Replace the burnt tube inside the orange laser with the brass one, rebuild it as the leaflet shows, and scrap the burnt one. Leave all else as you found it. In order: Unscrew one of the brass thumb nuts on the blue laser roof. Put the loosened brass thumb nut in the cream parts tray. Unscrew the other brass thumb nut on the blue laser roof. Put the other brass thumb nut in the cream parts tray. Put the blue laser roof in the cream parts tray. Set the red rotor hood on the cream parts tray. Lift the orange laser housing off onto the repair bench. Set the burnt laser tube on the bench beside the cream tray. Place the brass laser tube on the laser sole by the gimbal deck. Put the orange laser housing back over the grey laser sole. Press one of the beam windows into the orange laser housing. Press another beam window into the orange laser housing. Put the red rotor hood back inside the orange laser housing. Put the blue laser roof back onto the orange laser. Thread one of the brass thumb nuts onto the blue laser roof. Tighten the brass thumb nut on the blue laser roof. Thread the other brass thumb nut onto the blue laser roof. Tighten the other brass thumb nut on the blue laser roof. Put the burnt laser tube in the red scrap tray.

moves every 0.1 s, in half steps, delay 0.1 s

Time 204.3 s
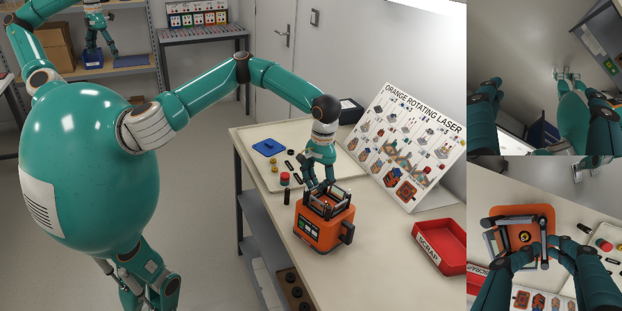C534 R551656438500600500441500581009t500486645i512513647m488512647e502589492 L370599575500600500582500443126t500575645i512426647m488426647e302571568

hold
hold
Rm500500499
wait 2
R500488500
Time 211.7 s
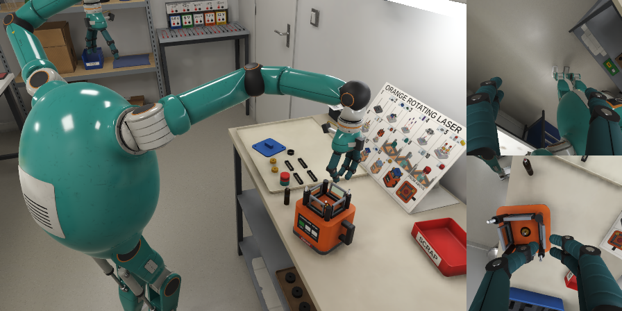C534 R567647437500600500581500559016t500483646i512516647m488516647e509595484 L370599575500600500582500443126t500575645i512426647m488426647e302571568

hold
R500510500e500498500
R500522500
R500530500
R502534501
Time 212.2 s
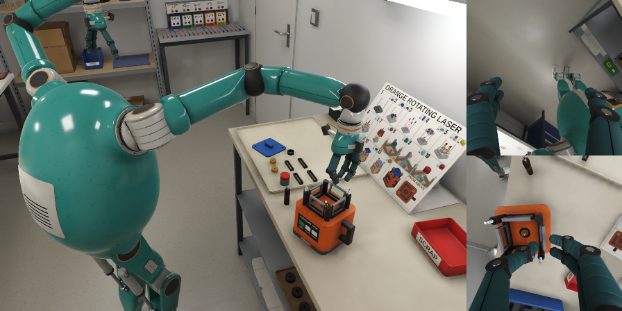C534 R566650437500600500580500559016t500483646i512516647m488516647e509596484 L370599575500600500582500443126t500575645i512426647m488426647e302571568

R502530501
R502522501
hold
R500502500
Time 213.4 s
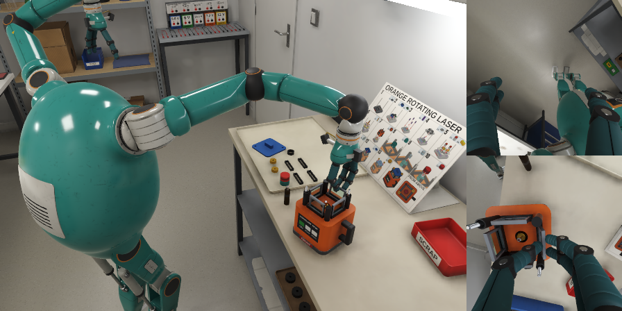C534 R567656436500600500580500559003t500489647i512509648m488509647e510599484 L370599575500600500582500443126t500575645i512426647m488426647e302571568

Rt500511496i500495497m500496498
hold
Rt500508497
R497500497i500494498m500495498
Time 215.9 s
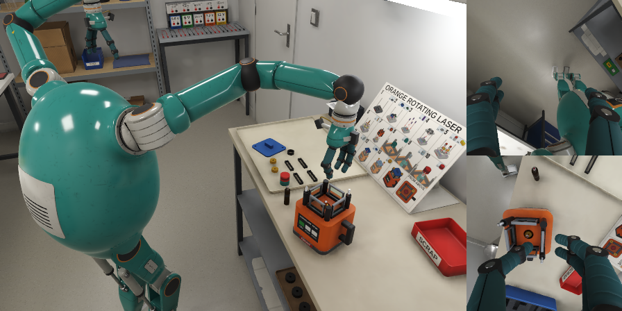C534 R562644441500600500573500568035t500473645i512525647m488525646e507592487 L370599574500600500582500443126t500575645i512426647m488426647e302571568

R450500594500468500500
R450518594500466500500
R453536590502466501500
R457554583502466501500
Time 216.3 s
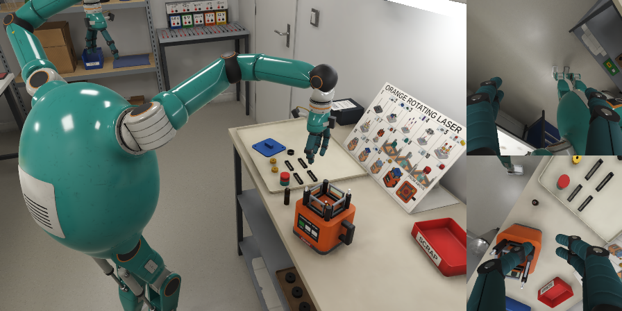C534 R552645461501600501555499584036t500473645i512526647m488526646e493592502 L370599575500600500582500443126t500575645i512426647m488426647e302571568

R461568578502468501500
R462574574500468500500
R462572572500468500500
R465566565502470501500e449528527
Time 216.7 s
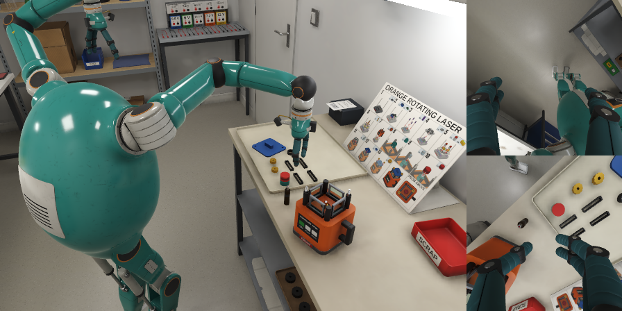C534 R543660477501600501533498595036t500473645i512526647m488526646e480600513 L370599575500600500582500443126t500575645i512426647m488426647e302571568

R469558556502474501500
R480542540502482501500
R486528525500490500500
R494512513
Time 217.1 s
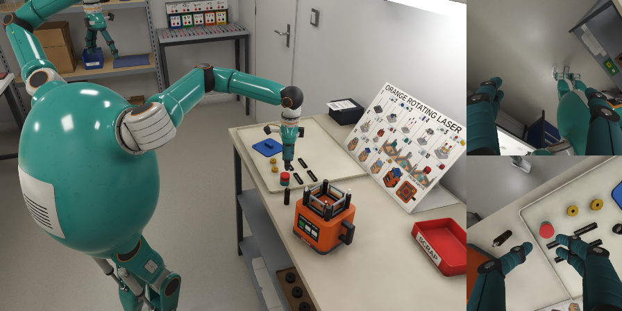C534 R537671488500600502517498599036t500473645i512526647m488526646e471606518 L370599575500600500582500443126t500575645i512426647m488426647e302571568

R499504504500498500500
hold
hold
R500516500
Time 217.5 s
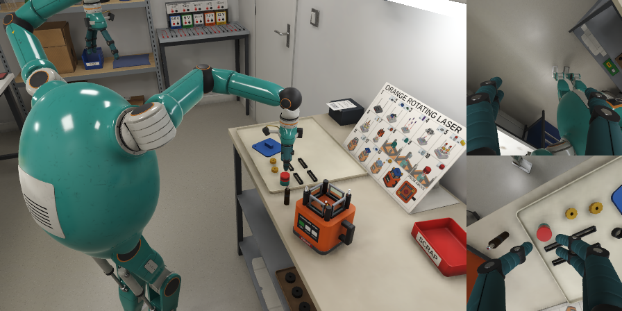C534 R537672489500600502515498599036t500473645i512526647m488526646e469607518 L370599575500600500582500443126t500575645i512426647m488426647e302571568

R500532500
R500544500
R499546502
R498540499
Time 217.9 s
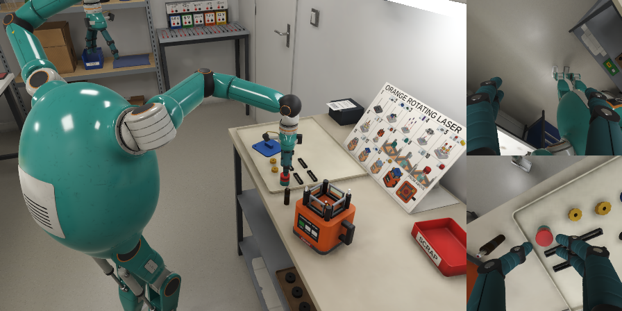C534 R537679489500600502515498599036t500473645i512526647m488526646e470610518 L370599575500600500582500443126t500575645i512426647m488426647e302571568

R500530500
R500516500
hold
hold
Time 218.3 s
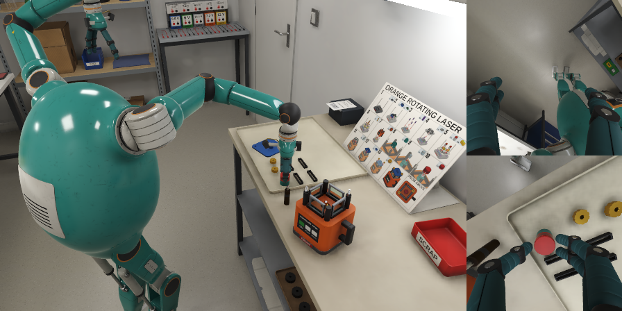C534 R537684489500600502515498599036t500473645i512526647m488526646e470614518 L370599575500600500582500443126t500575645i512426647m488426647e302571568

Rt500504500i500495500m500496500
Rt500505500i500494500m500495500
Rt500505500
Rt500505500i500495500m500495500
Rt500502499i500497499m500499500
Rt500506498i500495498m500497499
Rt500509497i500492497m500495498
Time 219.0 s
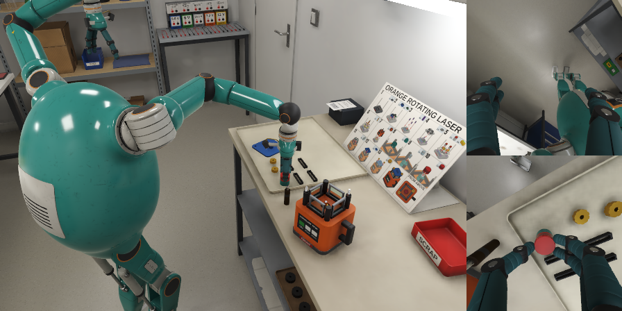C534 R537684489500600502515498599028t500477646i512522647m488521647e470614518 L370599575500600500582500443126t500575645i512426647m488426647e302571568

Rm500494498
Rt500510497i500492498m500494498
Rt500508498i500493498m500496499
hold
hold
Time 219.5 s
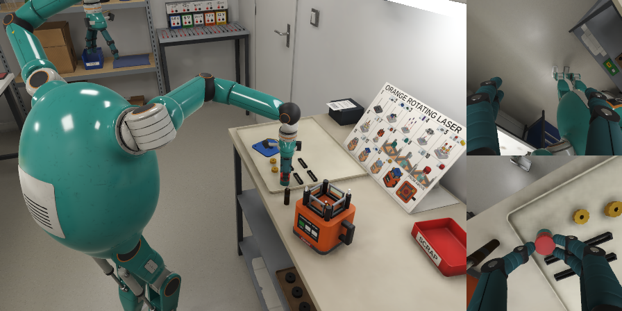C534 R537684489500600502515498599026t500478645i512521647m488521646e470614518 L370599575500600500582500443126t500575645i512426647m488426647e302571568

R500484500
R501466498
R506448487
R510438472
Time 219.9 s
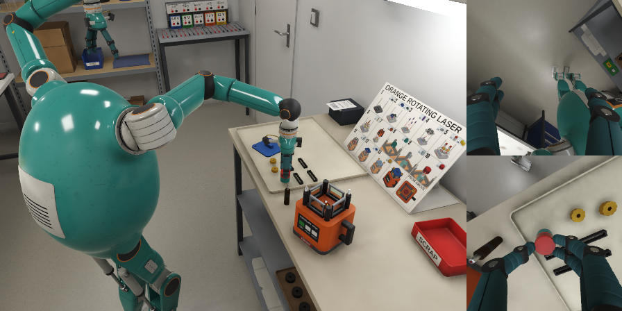C534 R537680489500600502515498599026t500478645i512521647m488521646e470612518 L370599575500600500582500443126t500575645i512426647m488426647e302571568

R518426453
R524422440
R528418433
R528418431
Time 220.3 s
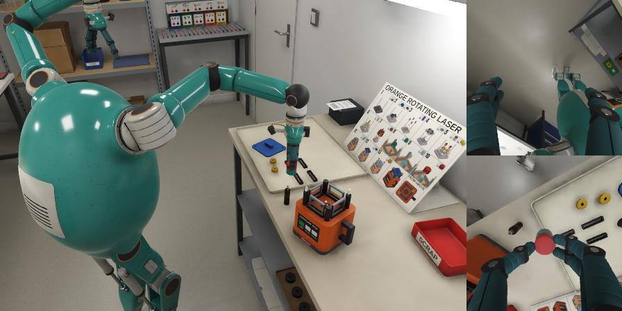C534 R541664478501600502515498599026t500478645i512521647m488521646e476604515 L370599575500600500582500443126t500575645i512426647m488426647e302571568

R526418431e550444464
R526420431e550444458
R529424427
R531430422
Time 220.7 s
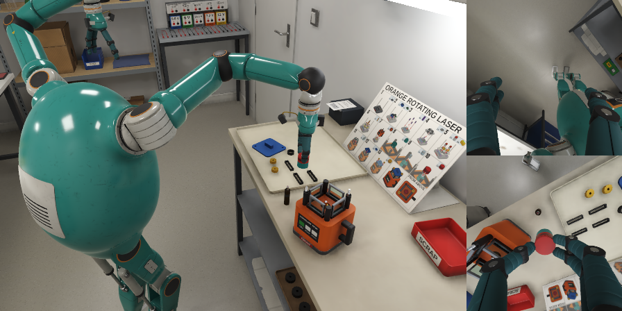C534 R547646463501600503515497599026t500478645i512521647m488521646e486593508 L370599575500600500582500443126t500575645i512426647m488426647e302571568

R534450412
R538470405
R541488402
R540502403
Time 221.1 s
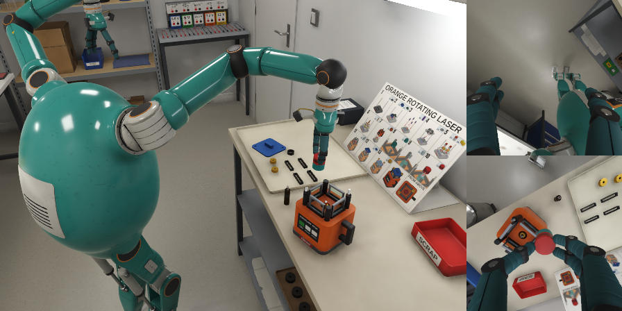C534 R555636444500600503515497599026t500478645i512521647m488521646e499585494 L370599575500600500582500443126t500575645i512426647m488426647e302571568

R532522420
R522538444
R512544472
R504544493
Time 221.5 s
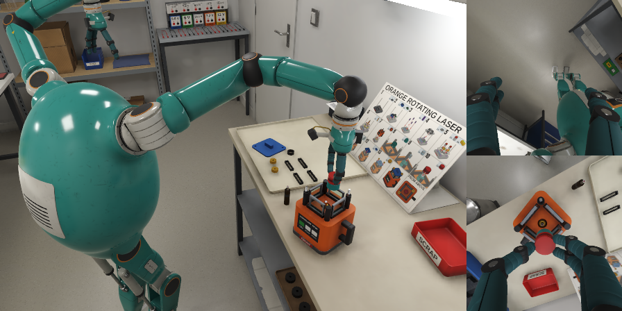C534 R561642428500600503515497599026t500478645i512521647m488521646e509587481 L370599574500600500582500443126t500575645i512426647m488426647e302571568

R500536500
R499526502
R500514500
R500504500
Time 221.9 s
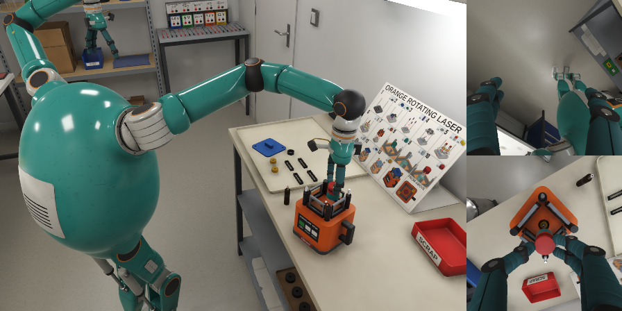C534 R561649428501600502515498599026t500478645i512521647m488521646e510591481 L370599575500600500582500443126t500575645i512426647m488426647e302571568

hold
hold
R498502501
R494504500
R492506500
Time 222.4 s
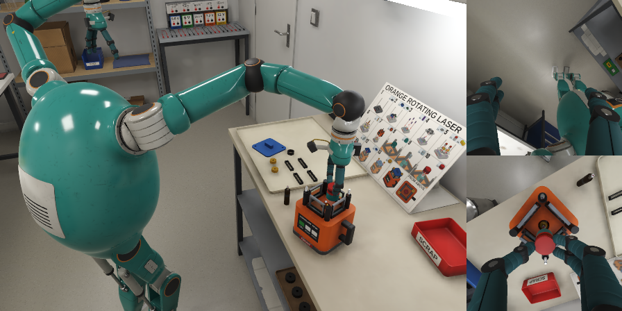C534 R561649428501600502515498599026t500478645i512521647m488521646e510591481 L370599575500600500582500443126t500575645i512426647m488426647e302571568

R491508502
R491508502
R491508502
R492508500
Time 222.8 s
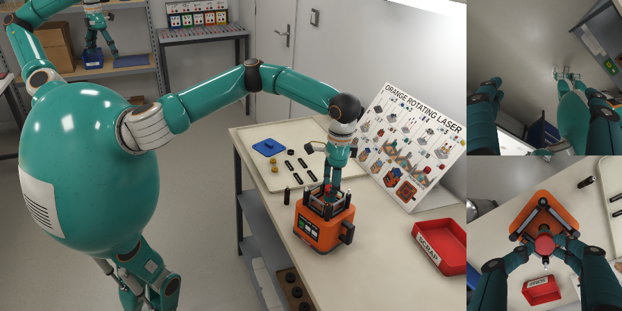C534 R559651429501600502515498599026t500478645i512521647m488521646e509592483 L370599575500600500582500443126t500575645i512426647m488426647e302571568

R494508500
R496508501
R496510501
R498512501
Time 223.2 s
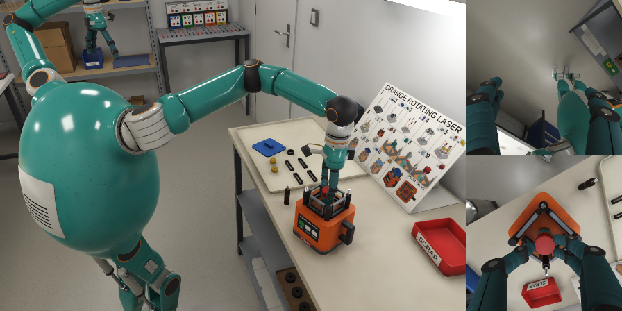C534 R558653429501600502515498599026t500478645i512521647m488521646e509592484 L370599575500600500582500443126t500575645i512426647m488426647e302571568

R500512500
R500510500
R500510500
R500512500
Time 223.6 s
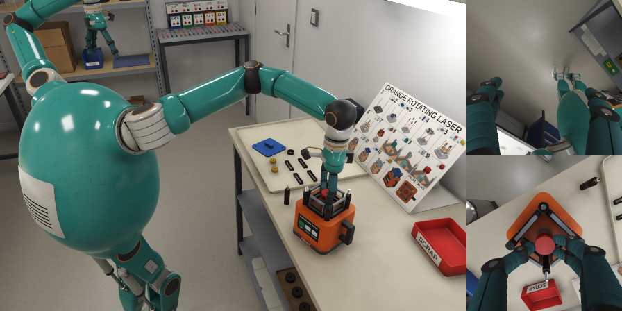C534 R557655429501600502515498599026t500478645i512521647m488521646e509594484 L370599575500600500582500443126t500575645i512426647m488426647e302571568

R500512500
R500508500
R500504500
Rt500509497i500492498m500495499
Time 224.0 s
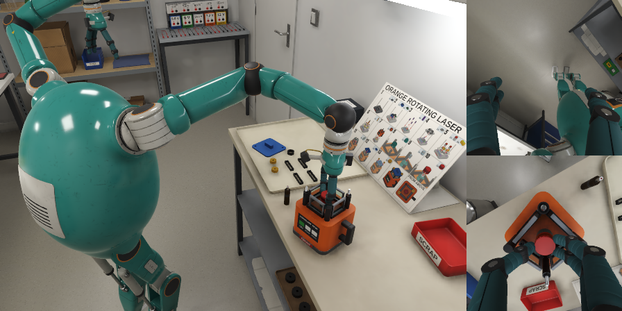C534 R557657429501600502515498599026t500478645i512521647m488521646e509595484 L370599575500600500582500443126t500575645i512426647m488426647e302571568

R500500500t500511496i500491497m500494498
hold
hold
Rt500510497
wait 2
Rt500506498i500494499m500496499
Rt500501500i500499500m500499500
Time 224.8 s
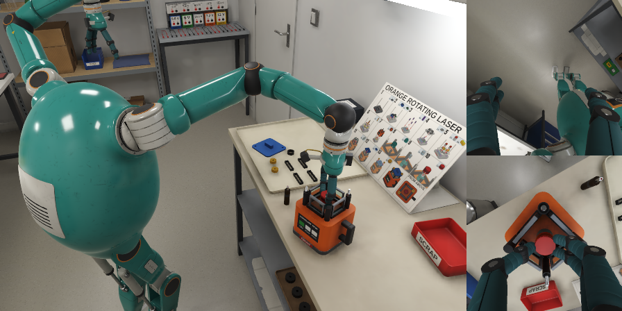C534 R557657429501600502515498599026t500478645i512521647m488521646e509595484 L370599575500600500582500443126t500575645i512426647m488426647e302571568

Rt500499500i500501500m500501500
Rt500498500i500503500m500503500
Rt500498500
hold
hold
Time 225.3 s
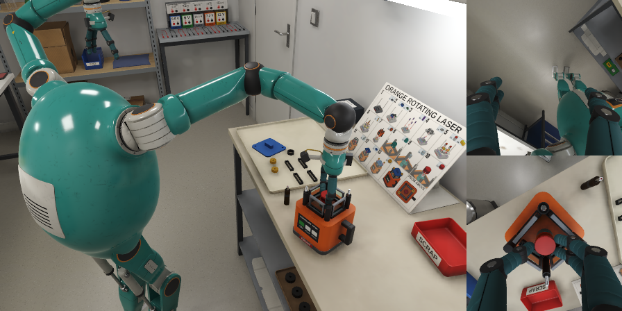C534 R557657429501600502515498599030t500476645i512524647m488523646e509595484 L370599575500600500582500443126t500575645i512426647m488426647e302571568

Rt500499500
Rm500501500
Rt500499500
hold
hold
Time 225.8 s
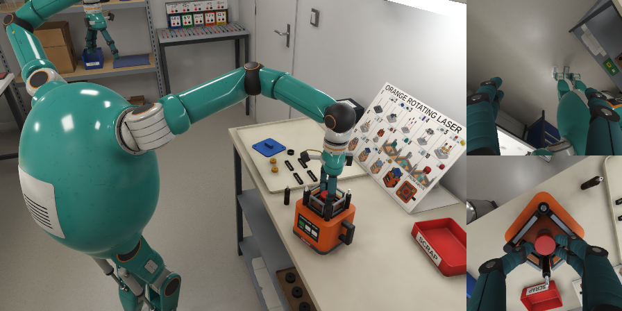C534 R557657429501600502515498599033t500475645i512525647m488524646e509595484 L370599575500600500582500443126t500575645i512426647m488426647e302571568

R500482500
R500464500t500504500i500495500m500497501
R500450500500494500500m500496501
R498444506500486500500t500502500i500499500m500499500
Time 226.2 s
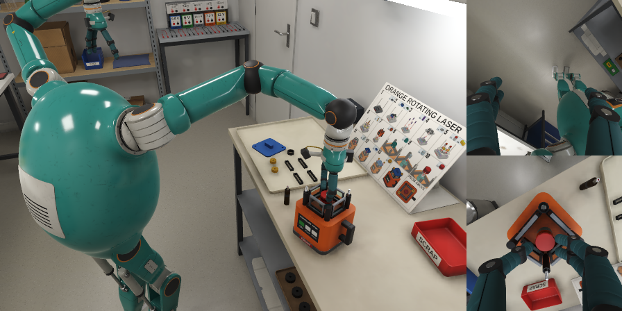C534 R557653429501600502515498599032t500475645i512524647m488524646e509593484 L370599575500600500582500443126t500575645i512426647m488426647e302571568

R492454529499476502500t500504499i500496499m500497499
R485470558501466502500t500501500i500499500m500498500
R479484586502454501500m500498500
R474494603502444501500
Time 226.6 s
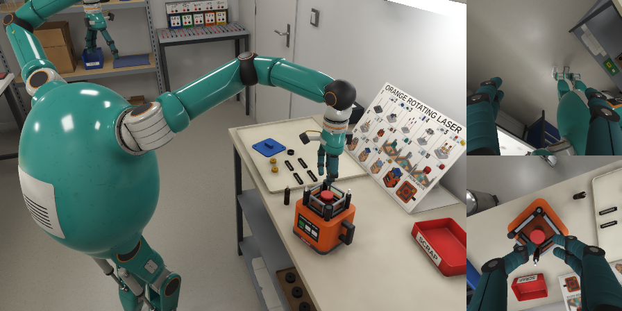C534 R556644435500600502498498600024t500479645i512520647m488521646e505588487 L370599574500600500582500443126t500575645i512426647m488426647e302571568

R473500609500440500500
R473504609500440500500
R475514609501442502500
R474526605501444502500
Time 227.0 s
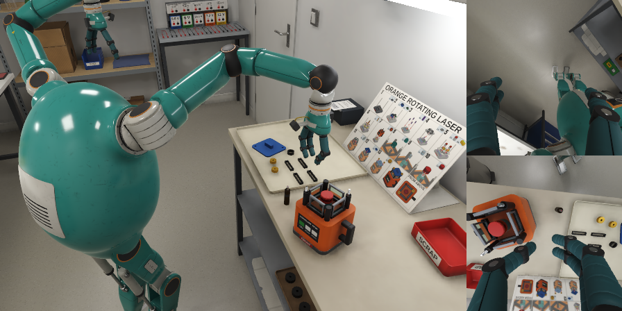C534 R550643458499600502456497590024t500479645i512520647m488520647e492586501 L370599575500600500582500443126t500575645i512426647m488426647e302571568

R474534603502444501500
R474538603500442500500
R474540603500442500500
R474542603502444501500
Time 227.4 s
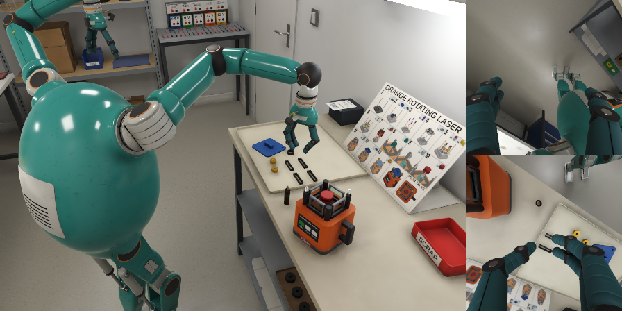C534 R544650480498600502423497564024t500479645i512520647m488520647e479590511 L370599575500600500582500443126t500575645i512426647m488426647e302571568

R476542603502444501500
R474540603499444502500e457518521
R474540603499444502500
R475540601502444501500
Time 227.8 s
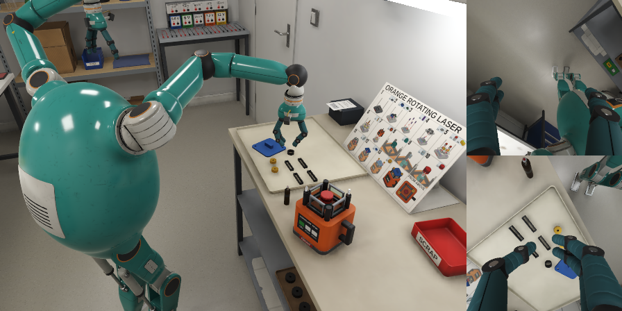C534 R539659502496600500404496526024t500479645i512520647m488520647e469595517 L370599575500600500582500443126t500575645i512426647m488426647e302571568

R475542601502444501500
R474540603502444501500
R474540603500444500500
R475540599500446500500
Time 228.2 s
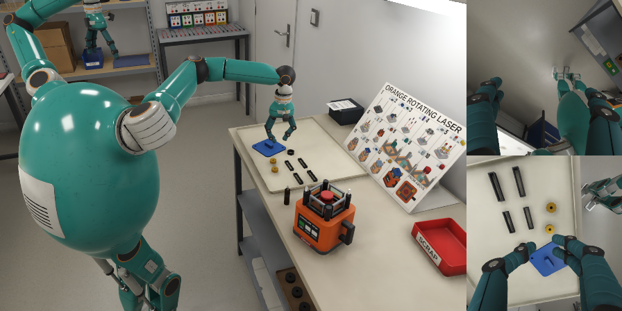C534 R533668524495600499401495484024t500479645i512520647m488520647e462600520 L370599575500600500582500443126t500575645i512426647m488426647e302571568

R478536591502450501500
R481532580502456501500
R485524558502468499500
R491516537502480499500
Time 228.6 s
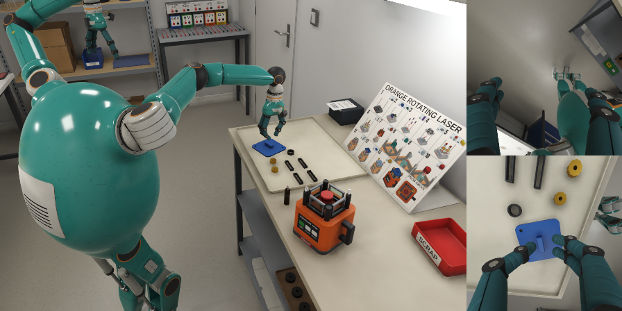C534 R528676544496600497414495449024t500479645i512520647m488520647e462606521 L370599575500600500582500443126t500575645i512426647m488426647e302571568

R497506518502490501500
hold
R500500500500500500500
hold
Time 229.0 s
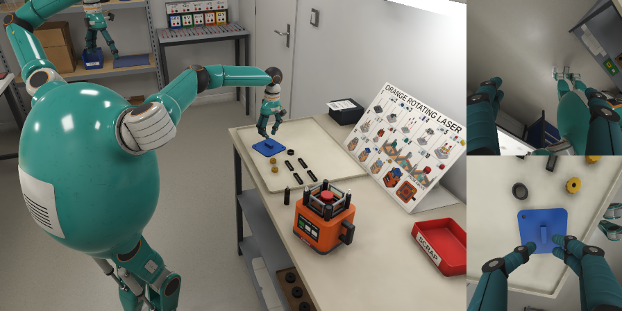C534 R527678549496600498420495441024t500479645i512520647m488520647e462608521 L370599575500600500582500443126t500575645i512426647m488426647e302571568

R500502500
R498514499
R498530499
R499540498500502500500
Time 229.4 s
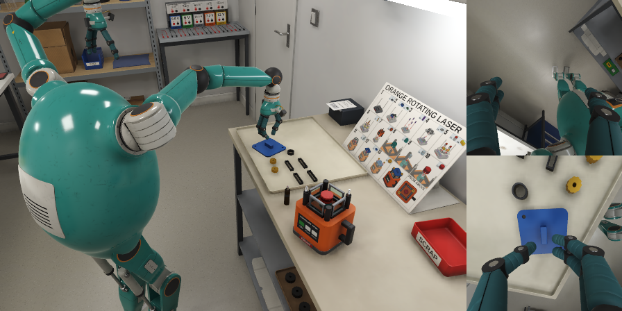C534 R527679549496600498420495441024t500479645i512520647m488520647e462608521 L370599575500600500582500443126t500575645i512426647m488426647e302571568

R500540500
R500536500
R500528500
R500514500
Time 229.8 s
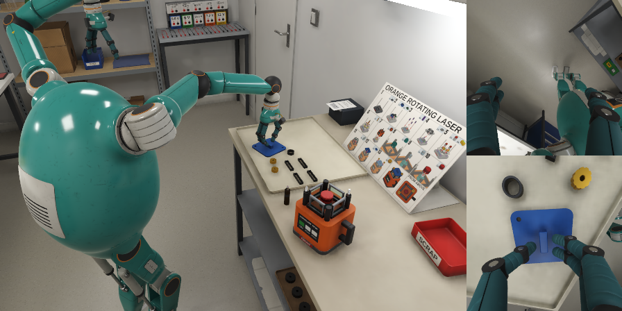C534 R527687549496600497419495442024t500479645i512520647m488520647e463613520 L370599575500600500582500443126t500575645i512426647m488426647e302571568

hold
hold
Rt500505500i500494500m500495500
hold
Rt500505500i500494500m500495500
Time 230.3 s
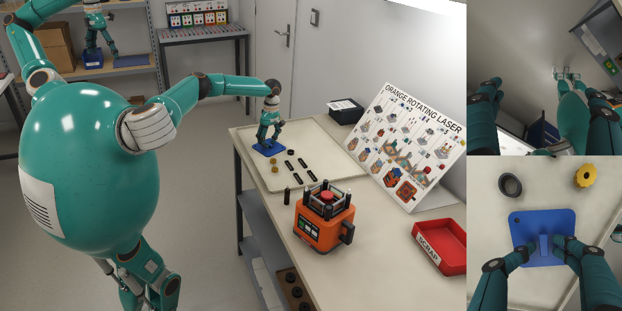C534 R527689549496600498419495441023t500479645i512519647m488520647e463614520 L370599575500600500582500443126t500575645i512426647m488426647e302571568

Rt500505500i500494500m500495500
Rt500505500i500494500m500495500
Rt500502500i500494500m500495500
Rt500499500i500499499m500497500
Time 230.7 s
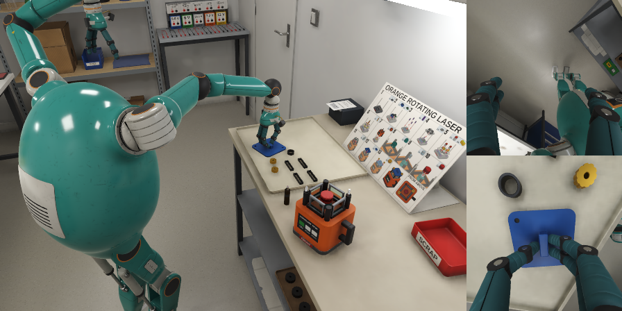C534 R527689549496600498419495441012t500485646i512513647m488514647e463614520 L370599575500600500582500443126t500575645i512426647m488426647e302571568

R500502500t500507497i500494497m500496498
Rt500514494i500490495m500492496
Rt500519492i500487495m500489495
Rt500517492
Rt500516493i500487495
